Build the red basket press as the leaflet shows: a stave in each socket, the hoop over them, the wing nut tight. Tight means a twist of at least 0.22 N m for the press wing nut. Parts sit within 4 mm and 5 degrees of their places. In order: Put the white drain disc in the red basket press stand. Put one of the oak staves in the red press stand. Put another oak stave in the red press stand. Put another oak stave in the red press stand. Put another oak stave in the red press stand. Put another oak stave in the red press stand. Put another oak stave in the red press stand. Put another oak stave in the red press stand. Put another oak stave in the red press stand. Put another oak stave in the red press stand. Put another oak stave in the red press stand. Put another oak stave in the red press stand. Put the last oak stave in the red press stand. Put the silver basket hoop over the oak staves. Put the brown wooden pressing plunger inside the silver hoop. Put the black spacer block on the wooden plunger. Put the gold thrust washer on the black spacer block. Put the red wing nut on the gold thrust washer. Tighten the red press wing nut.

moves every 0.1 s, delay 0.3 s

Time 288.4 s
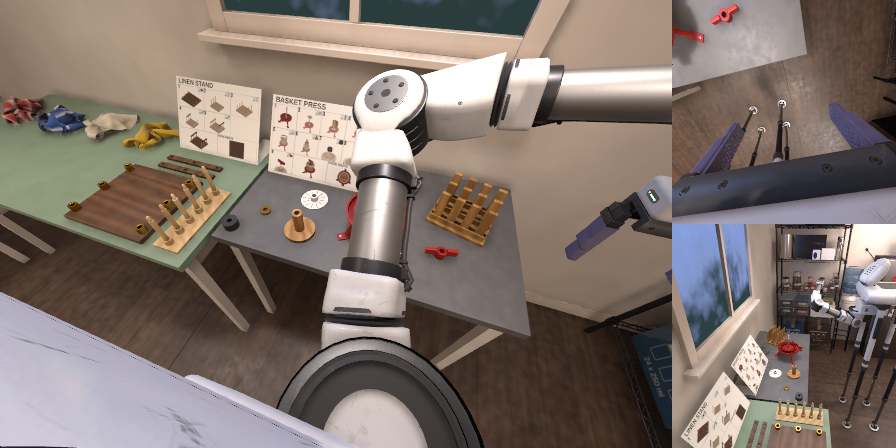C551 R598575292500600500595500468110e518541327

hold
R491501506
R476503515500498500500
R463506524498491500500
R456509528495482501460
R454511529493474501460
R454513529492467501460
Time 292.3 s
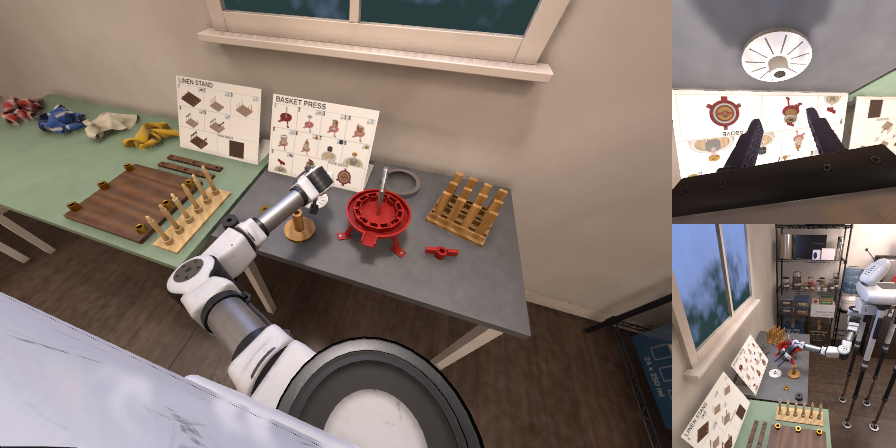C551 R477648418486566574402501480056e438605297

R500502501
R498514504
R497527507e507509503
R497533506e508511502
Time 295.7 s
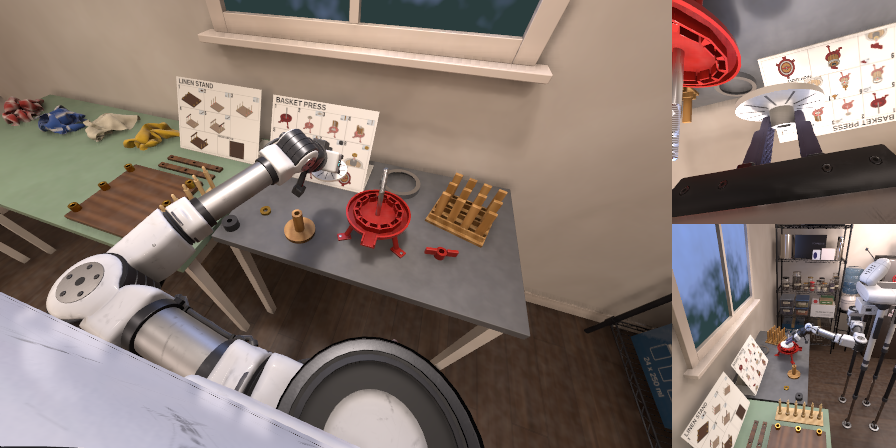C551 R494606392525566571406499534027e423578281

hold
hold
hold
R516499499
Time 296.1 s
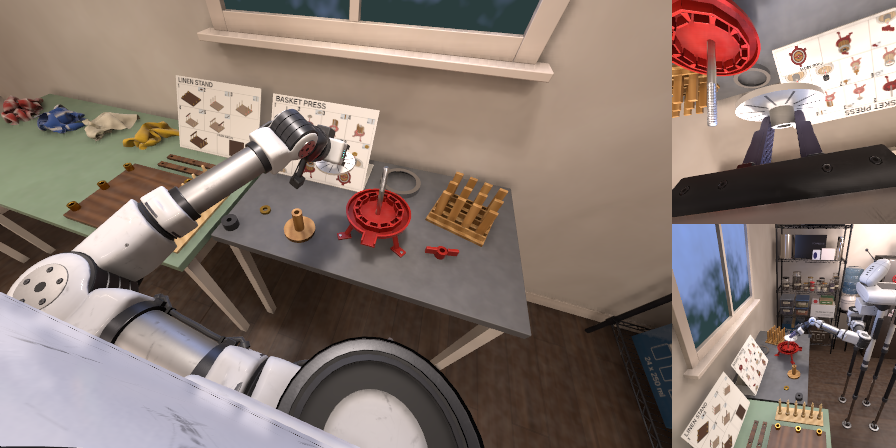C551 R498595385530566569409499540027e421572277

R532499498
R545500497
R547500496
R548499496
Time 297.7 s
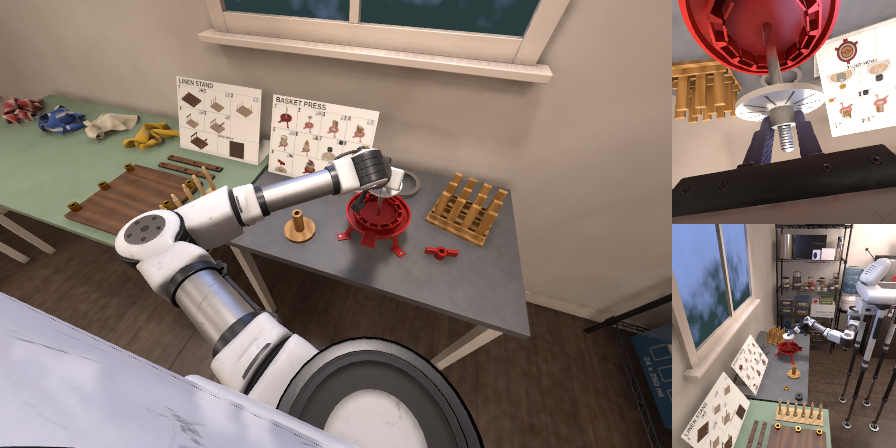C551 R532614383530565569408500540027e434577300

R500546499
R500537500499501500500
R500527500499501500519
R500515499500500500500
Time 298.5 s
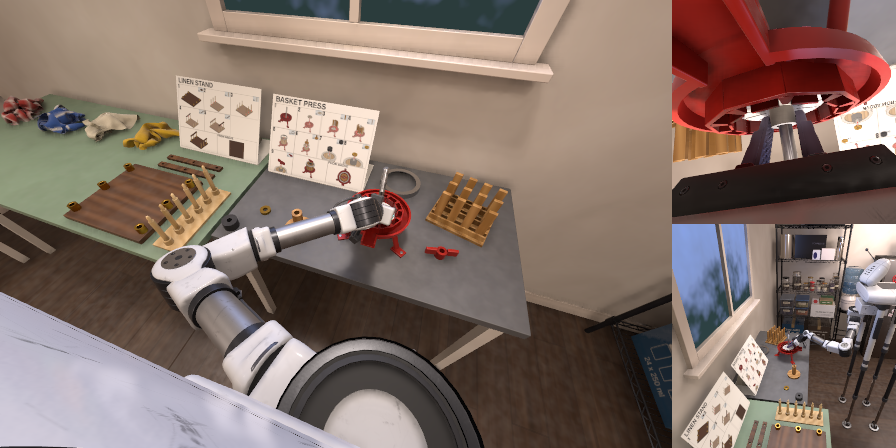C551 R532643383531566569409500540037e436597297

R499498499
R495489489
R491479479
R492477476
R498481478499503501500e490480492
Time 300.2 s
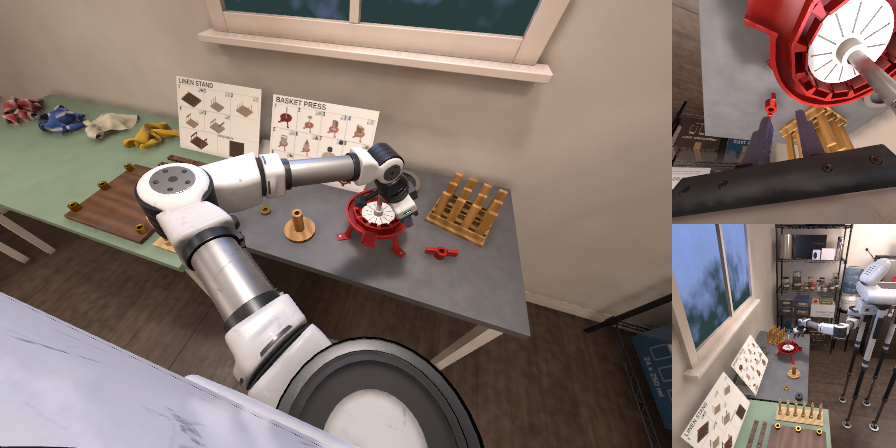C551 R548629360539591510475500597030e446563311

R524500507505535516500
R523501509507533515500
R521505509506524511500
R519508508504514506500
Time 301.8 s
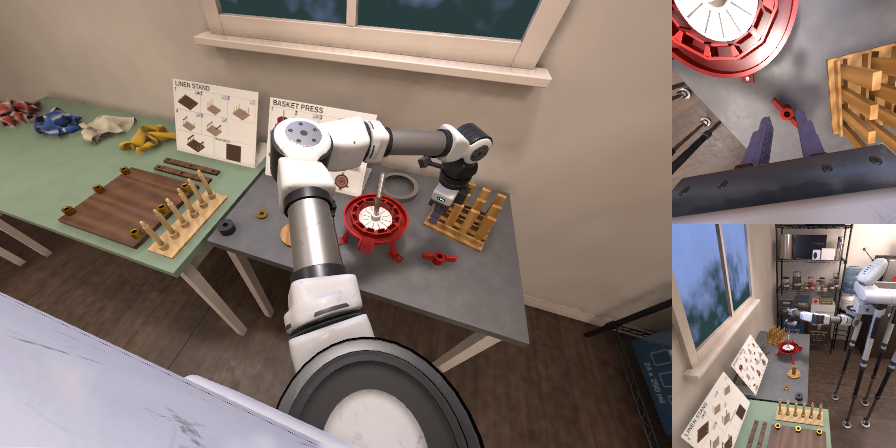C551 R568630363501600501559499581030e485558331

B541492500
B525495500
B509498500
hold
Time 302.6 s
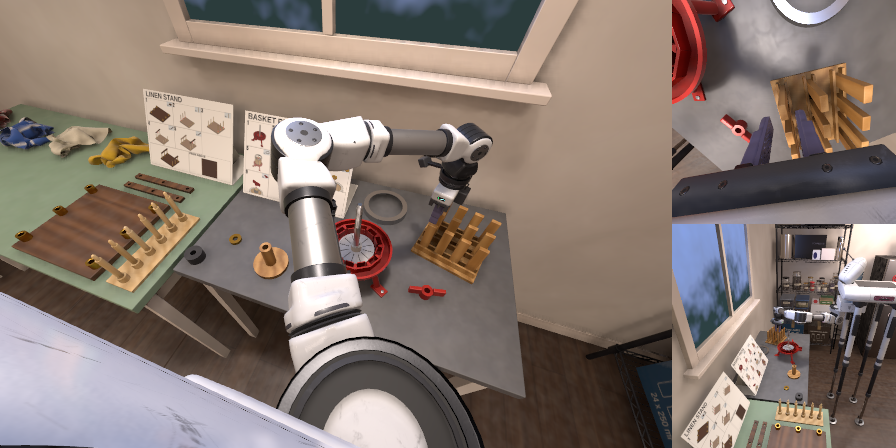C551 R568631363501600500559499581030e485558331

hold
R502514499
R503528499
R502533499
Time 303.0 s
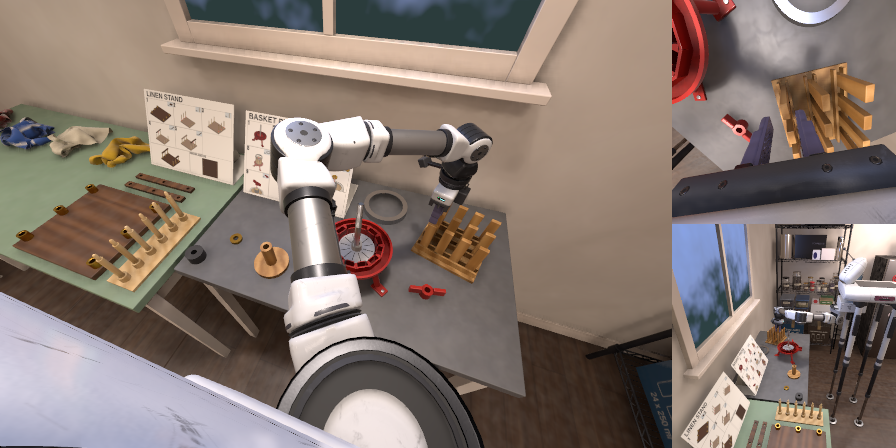C551 R568631363501600500558499581030e485558330

R501526500500500500470
R500515500
hold
hold
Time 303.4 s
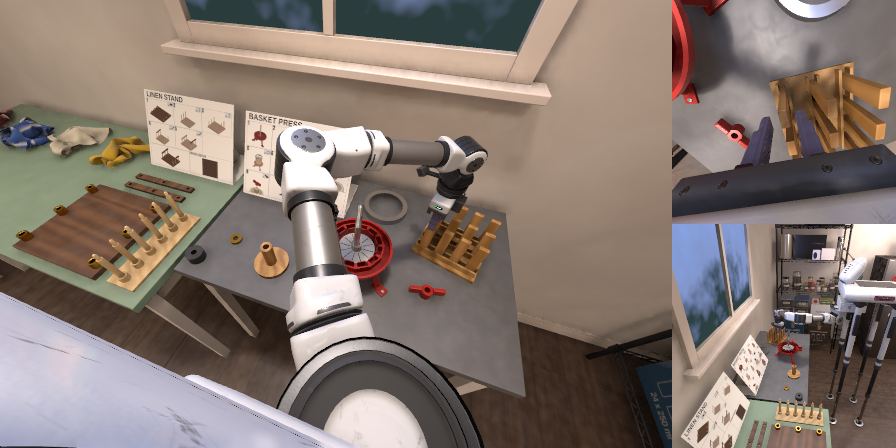C551 R569640363500600500558500581030e486562331

hold
hold
R500498500
R500487500
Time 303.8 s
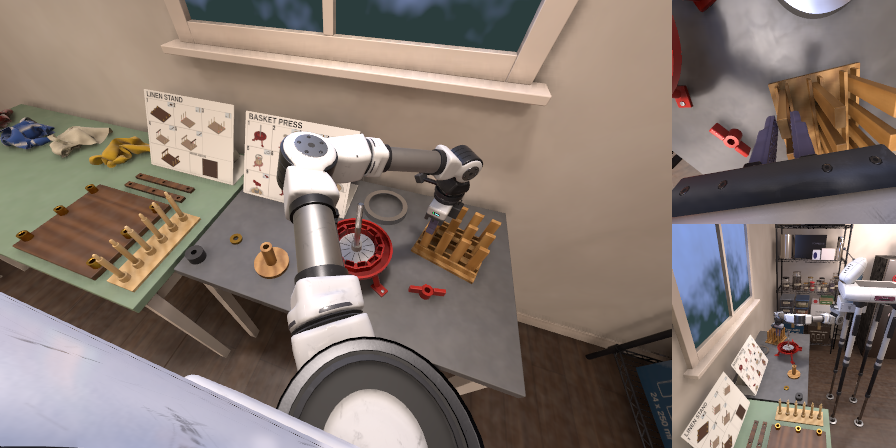C551 R569643363500600500559500581012e486564332

R499474501500499500500
R491467501500495500500
R481467501500490501500
R469468502499481501500
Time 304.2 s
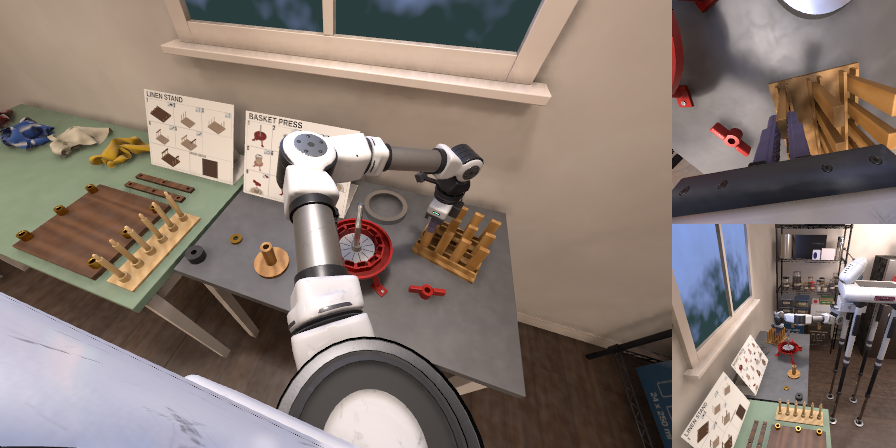C551 R569642363500600500559500581011e486564332

R461468503499474500500
R455471502500469500500
R453473502500468500500
R452476501500468500500
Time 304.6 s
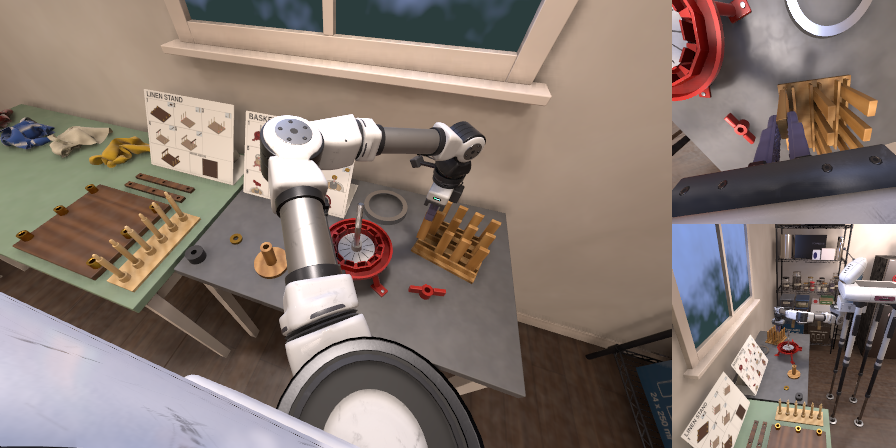C551 R562628363500600500546500589011e480556328

R451478501500468500500e462495478
R450482500499468500500e462500477
R449485499499469500500e465498475
R448488498500469501500e465503474
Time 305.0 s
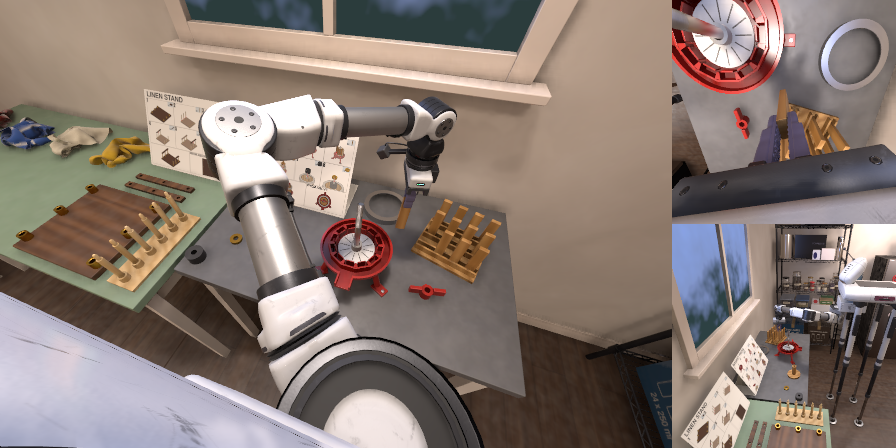C551 R543617364500600500504500600011e465547320

R447491497500469501500e465505472
R448498495499473500500
R452502494499479500500
R465509495500488500500
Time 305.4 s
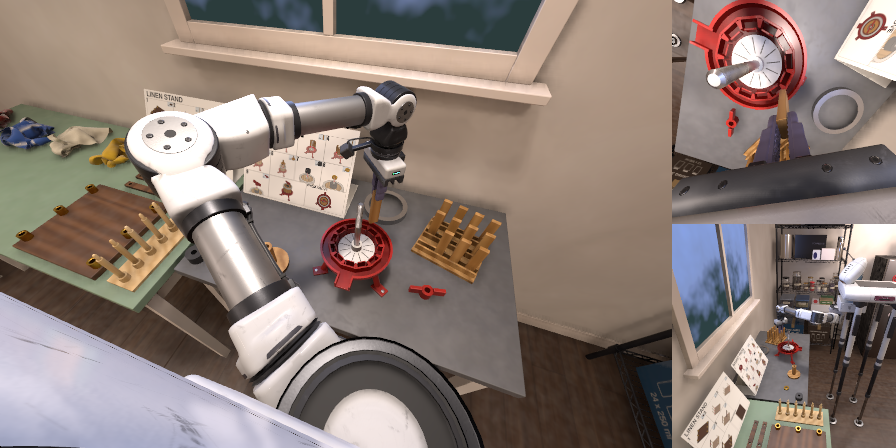C551 R522610363500600500460500592011e450547309

R480513497
R492511499
hold
hold
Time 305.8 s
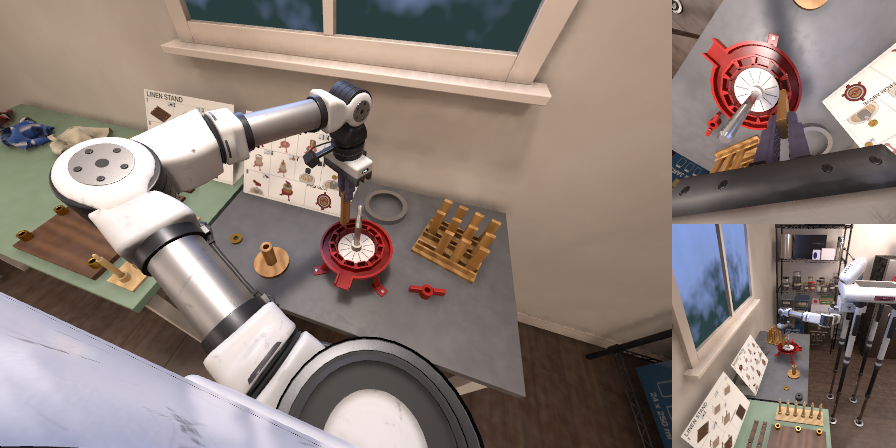C551 R503611361500600500434500575011e438548298

hold
R501506500
R502512499
R502514499
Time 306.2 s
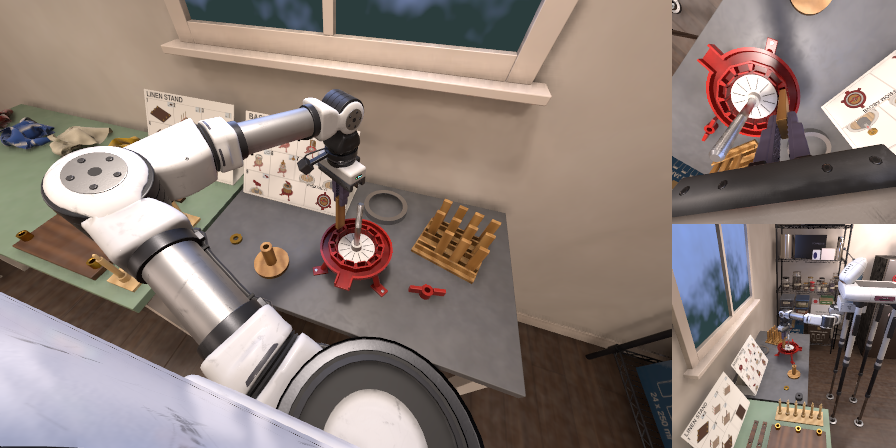C551 R501613361500600500434500575011e437549297

R501513499
R500515499
R500516500500500500515
R500511500
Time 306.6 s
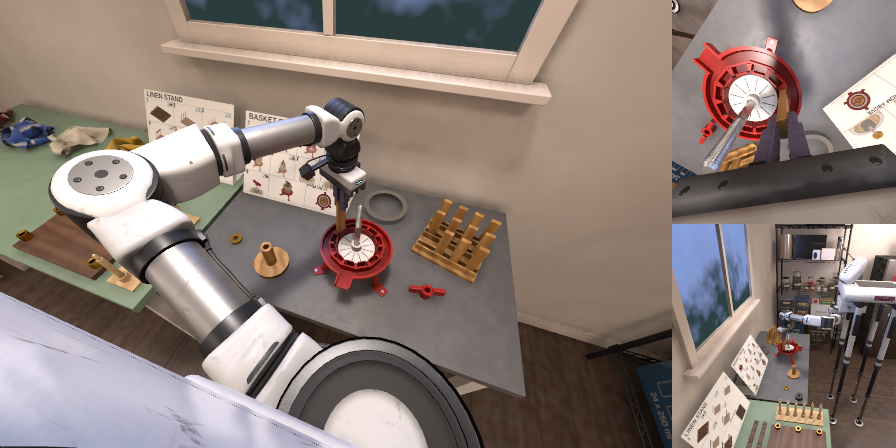C551 R502618361500600500434500575011e437551298

hold
hold
hold
hold
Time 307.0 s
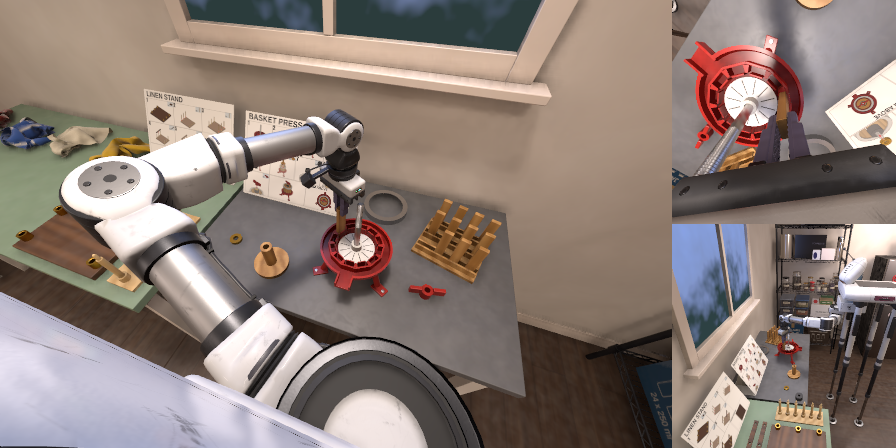C551 R502623360500600500434500575011e437553298

R500498500
R500488501
R502479502
R511479508500503500500
R523488513500507501504
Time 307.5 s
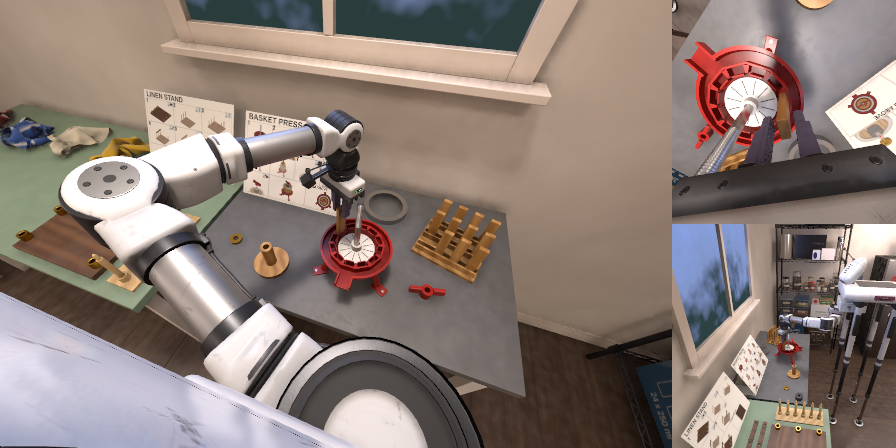C551 R502623360500600500434500575026e437553298

R539497513500516501500
R550503508500525500500
R556506502500530500500
R556508497500530500500
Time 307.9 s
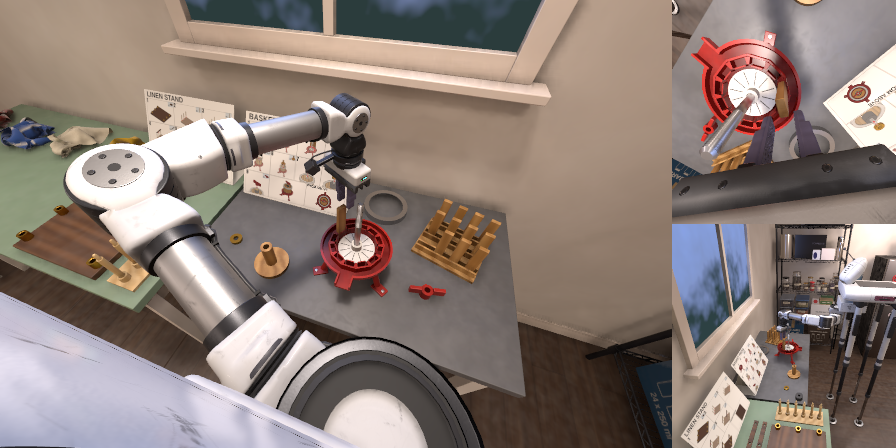C551 R506615363500600500437500578026e440550302

R555510494500530500500
R555512492500531500500
R555513491500531499500
R554514490500530499500
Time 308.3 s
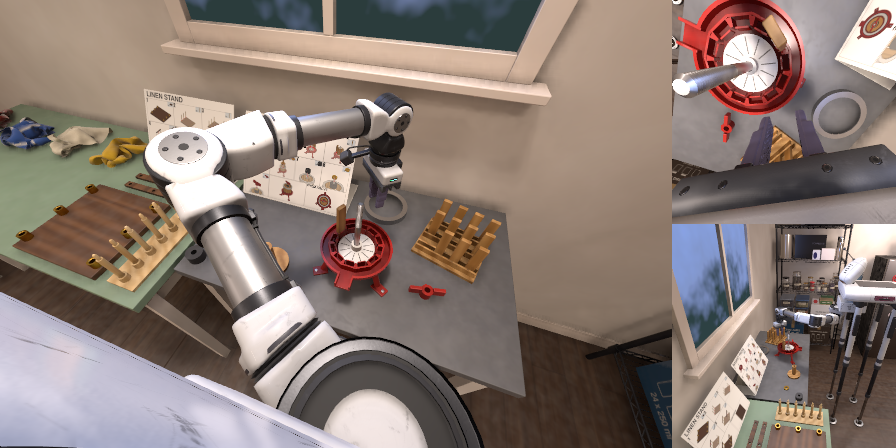C551 R528617365499600500471500596030e453553314

R553515490500530499500
R553516489500530500500
R552517489501530500500
R550519489500528500500
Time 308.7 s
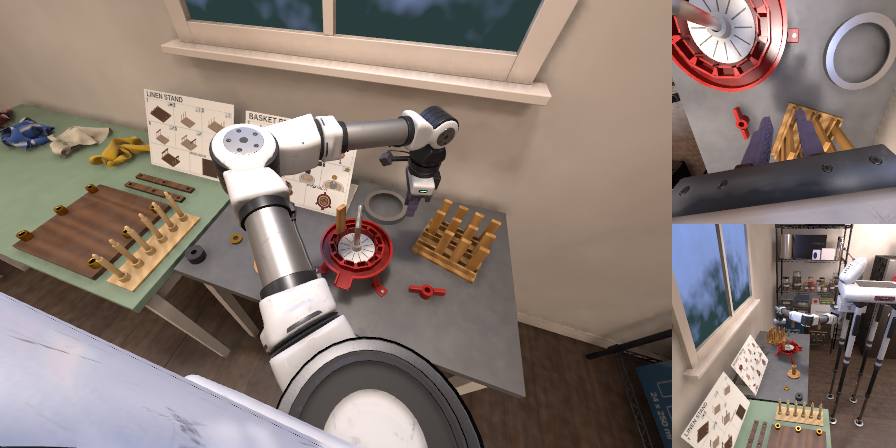C551 R550623362500600500514500599030e468557324

R540520491500518499500
R528519494
R514512497
hold
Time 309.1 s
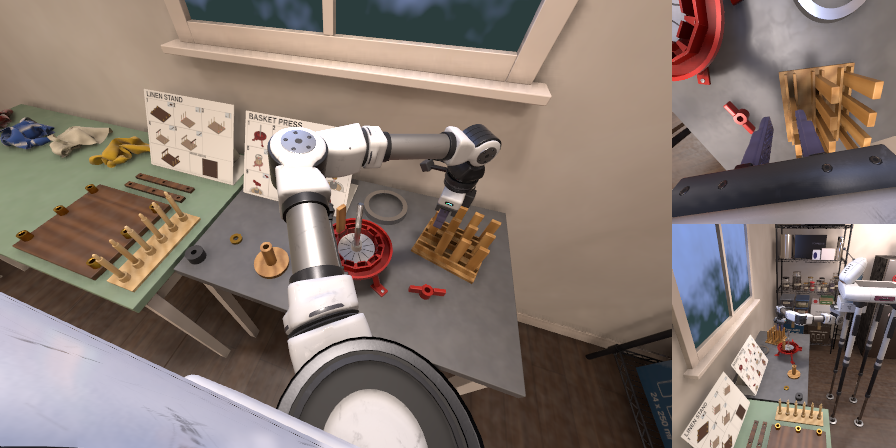C551 R571630358499600500553501585030e485563331

hold
hold
R499509500500501500500
R499518500
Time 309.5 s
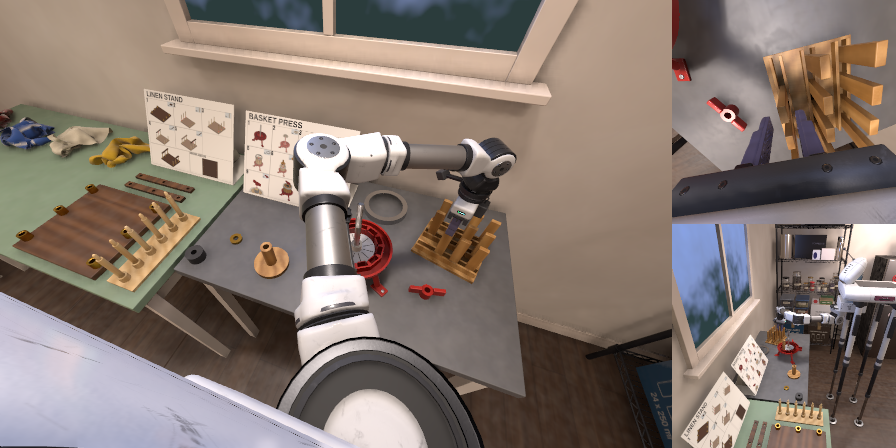C551 R579635356500600500558500581030e492566333

R499522499
R500519500501501500500
R500511499
R500504500
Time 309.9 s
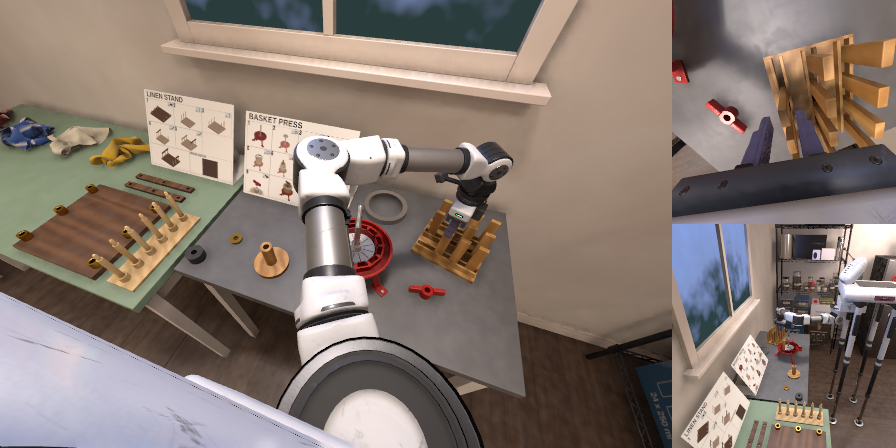C551 R579638356500600500559500581030e492568333

hold
R500500500500500500470
R500500500
hold
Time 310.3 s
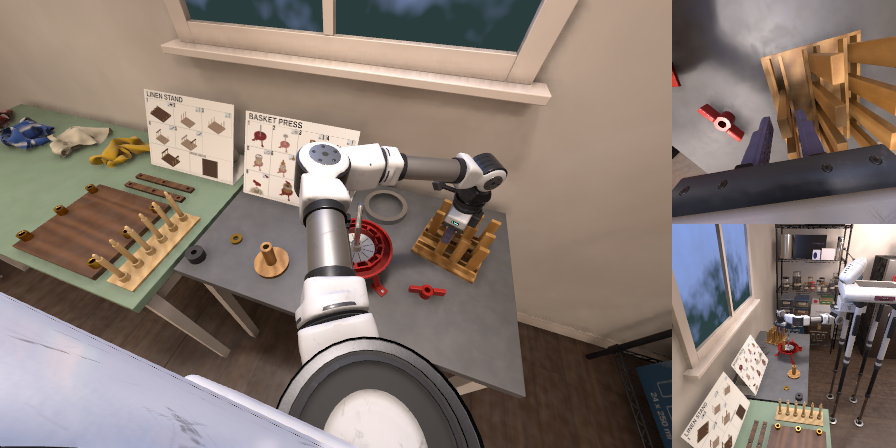C551 R579643356500600500560500580030e492570333

hold
hold
hold
R500498500
R500487500
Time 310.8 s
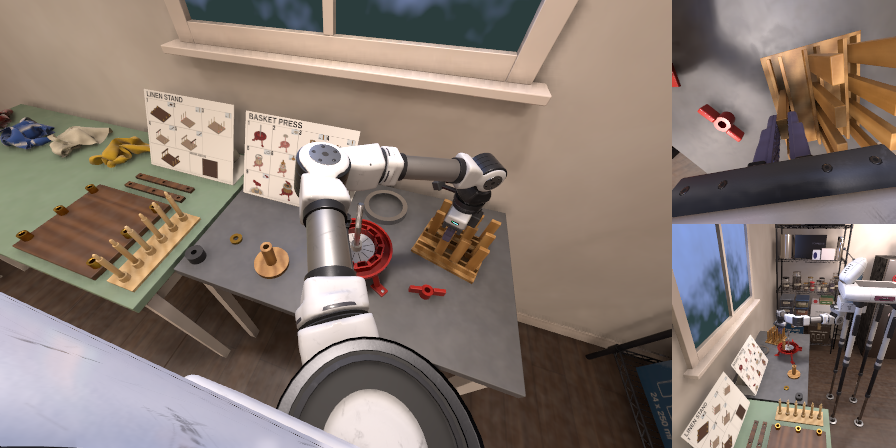C551 R579643356500600500560500580012e492570333

R498474500500499500500
R490469501500497500500
R479470502499495500500
R466472504499489500500
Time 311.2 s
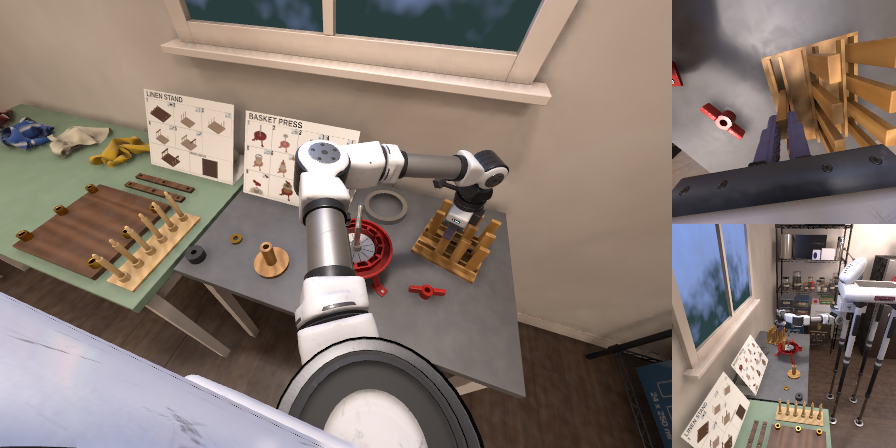C551 R579640356500600501560500580011e492569333

R457473504500483500500
R452475504500480500500
R450476505500480500500
R450478506499480501500
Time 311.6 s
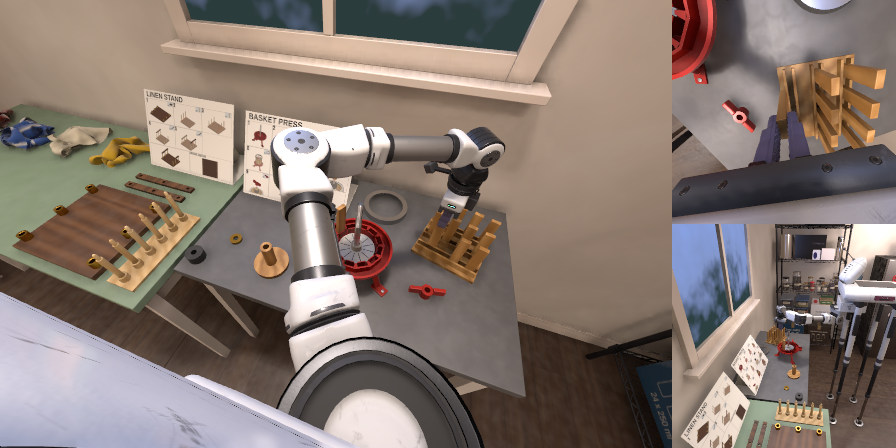C551 R569628357500600500550500587011e484562331

R449479507499480501500
R449482506500480500500
R448483507500480500500
R447486507500480500500e466495475
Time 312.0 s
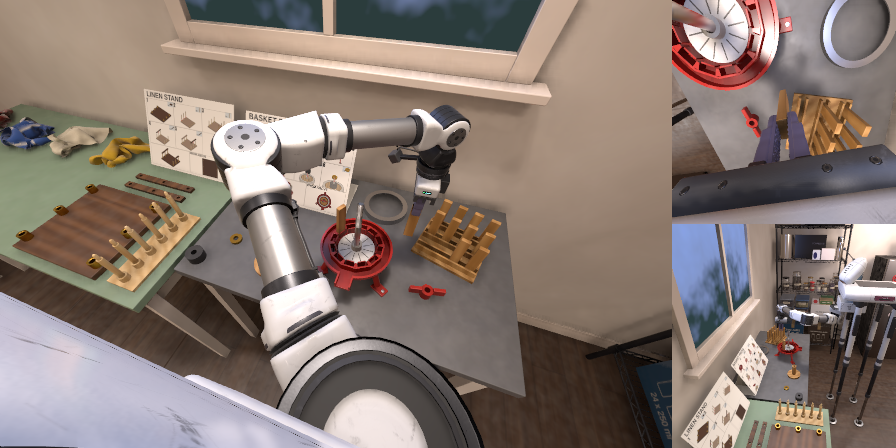C551 R548618359500600500523500597011e467555324

R447488508500480501500
R448494508500483501500
R454499509500488500500
R468508507500493500500
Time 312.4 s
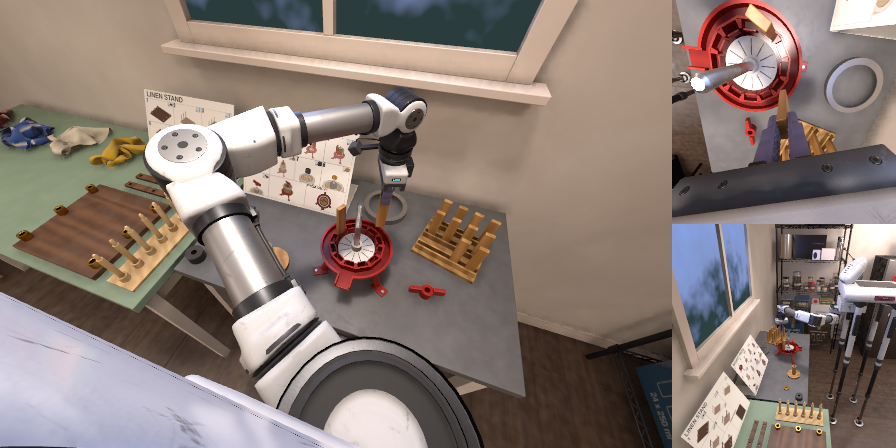C551 R524612362500600500491500600011e449551310

R483514505
R494511502
hold
hold
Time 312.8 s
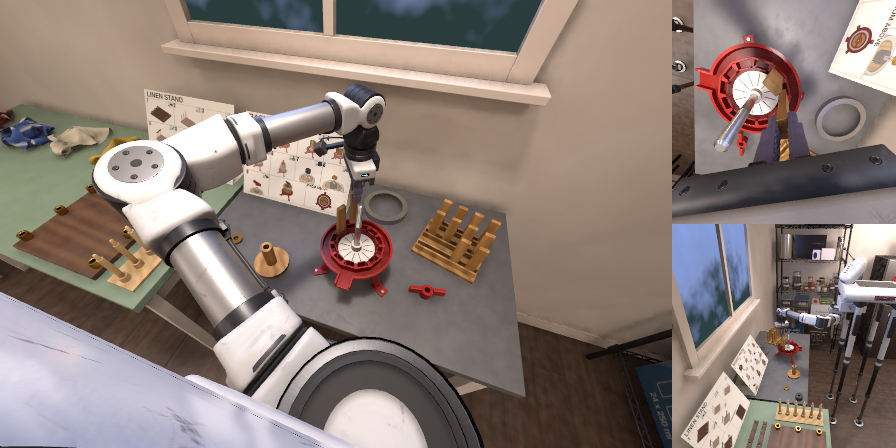C551 R510613364500600500480500598011e443552305

hold
R500505500
R500510499
R500513499
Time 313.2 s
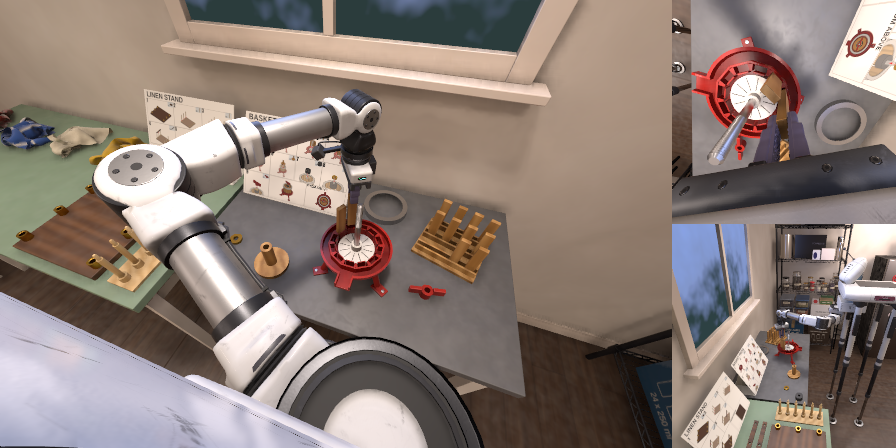C551 R509615364500600501480499598011e442553304

R500512499
R500513500
R500513500500501500515
R500509500
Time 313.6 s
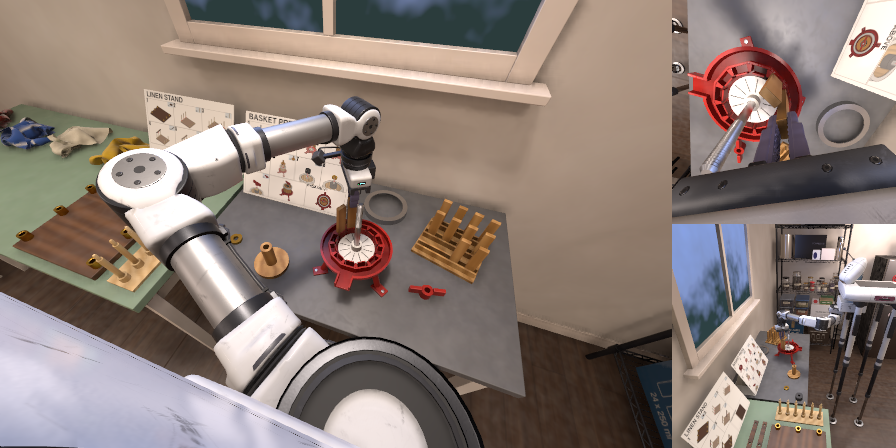C551 R509619364500600500480500598011e441555304

R500504500500500500500
hold
R501498500
R501488500
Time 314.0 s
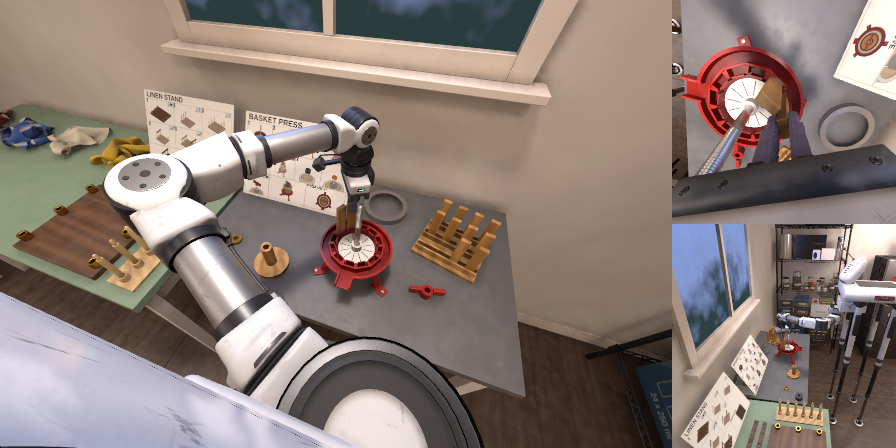C551 R509623364500600500480500598021e441557305

R503478500
R512479502500502500500
R526488504500505500504
R542499507499512500500
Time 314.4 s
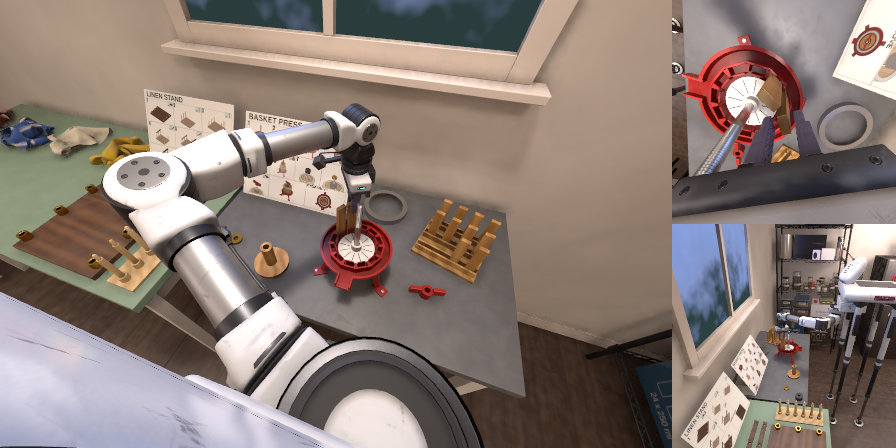C551 R510619364500600500480500598026e442555305

R552505508499518500500
R556509508500521500500
R556511508501522500500
R556513509501522500500
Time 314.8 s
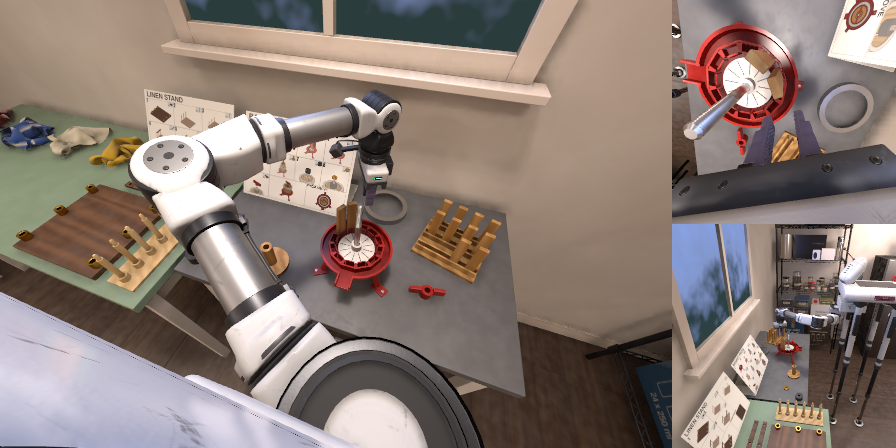C551 R522616366500600500492500600026e448554310

R556515509500522500500
R555516508500522500500
R555517508500522499500
R554519508501521499500
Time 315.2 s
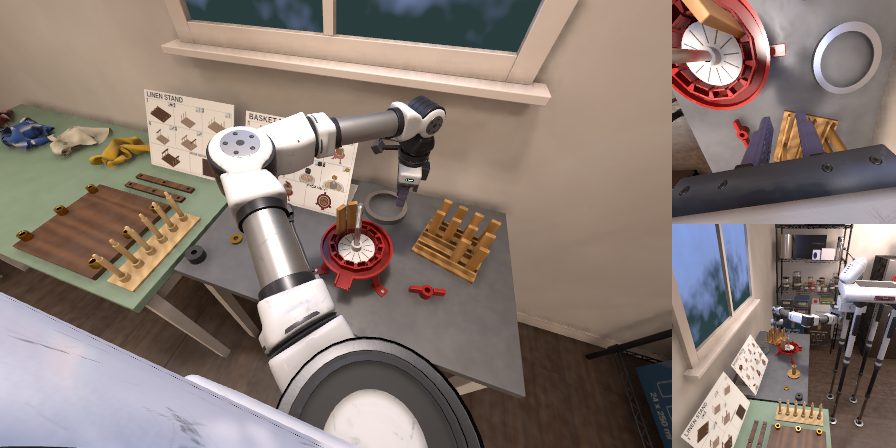C551 R548622370499600500526501597030e470559326

R551521508501520500500
R541522507501513500500
R529520505500506499500
R514513503
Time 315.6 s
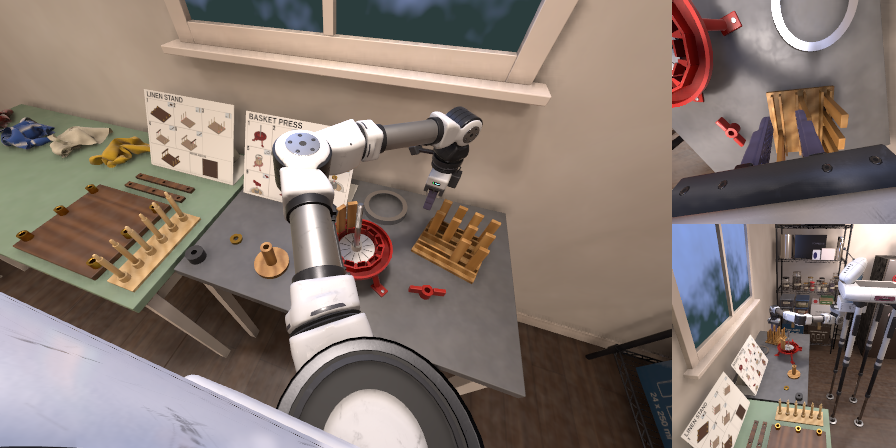C551 R567628373500600500551500586030e485563331

hold
R500500500501500500500
hold
R500501500
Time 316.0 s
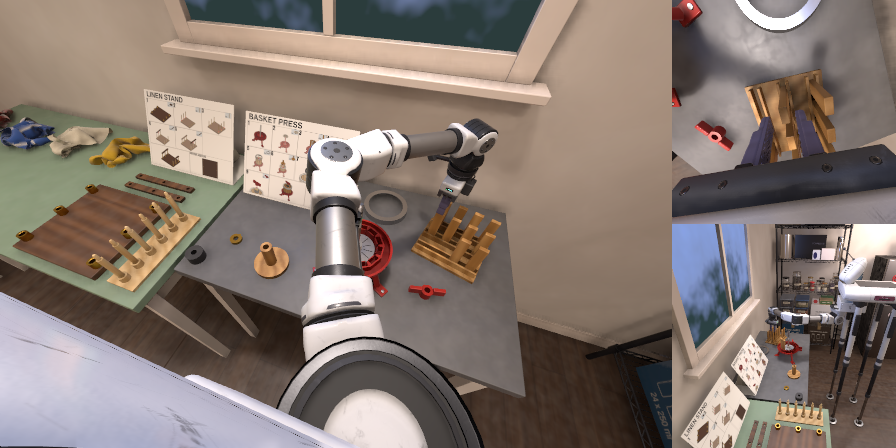C551 R578635375500600499558501581030e497569334

R500510500
R500518499500501500500
R500522499
R500518499
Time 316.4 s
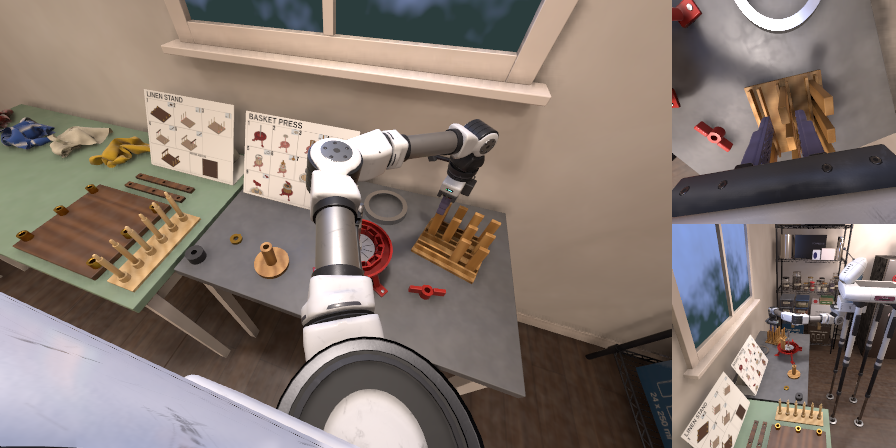C551 R578636375500600500558500581030e497569334

R500511499
hold
hold
R500500501500500500470
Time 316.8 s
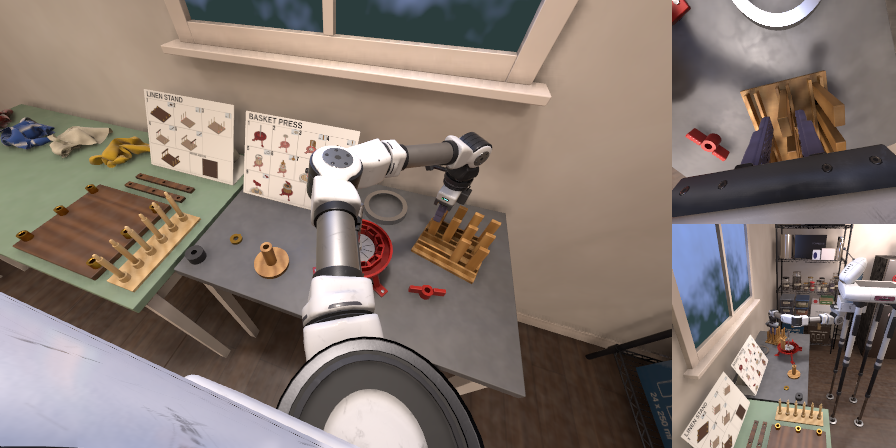C551 R578643375500600500559500581030e498572334

hold
R500500500
hold
hold
hold
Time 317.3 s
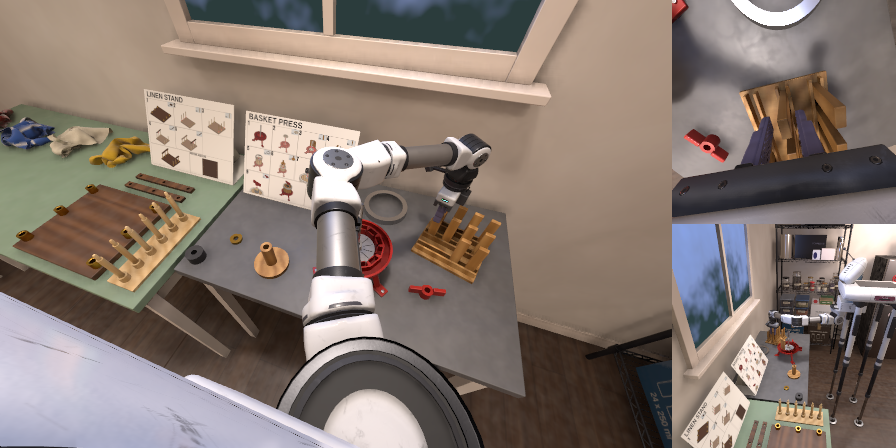C551 R578644375500600500559500581030e498573334

hold
hold
R500498500
R500486500
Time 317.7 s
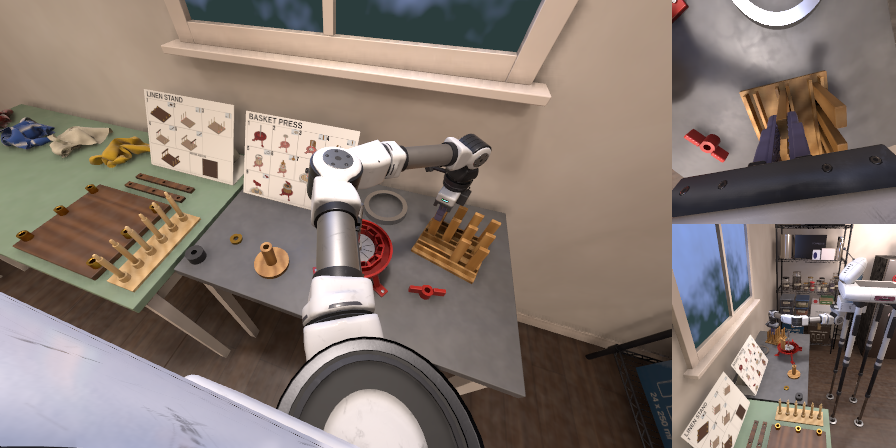C551 R578644375500600500559500581011e498573334

R498474500
R488468498500499500500
R476469496500497500500
R463471493500494500500
R454472492499492500500
